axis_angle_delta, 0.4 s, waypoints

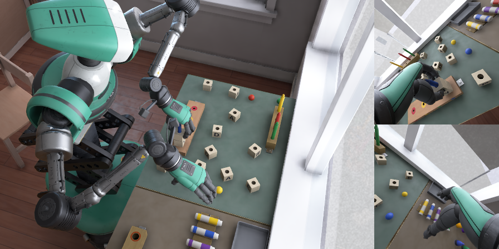R 562 -267 175, 0 0 -100, 100 0 0, 96, tips 15 -12 123, 21 106 124, 4 106 125, -13 107 122, -28 104 102. L 434 -20 87, 0 2 -100, -100 4 0, 30, tips 15 -25 124, 24 -70 125, 6 -69 125, -10 -43 56, -22 -41 51. Base. Camera 708 -805 1157, -19 60 -78, 95 31 1

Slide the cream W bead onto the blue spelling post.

right position: 0.0 0.0 0.0
left position: 0.0 0.0 -0.1; rotation: -0.52 -0.83 0.21 0.1; gripper: 3.5; thumb: 0.0 0.3 0.0; index: 0.0 -0.3 0.0; middle: 0.0 -0.3 0.0; ring: 0.0 0.0 0.0; little: 0.0 0.0 0.0
base: 0.0 0.0 0.0
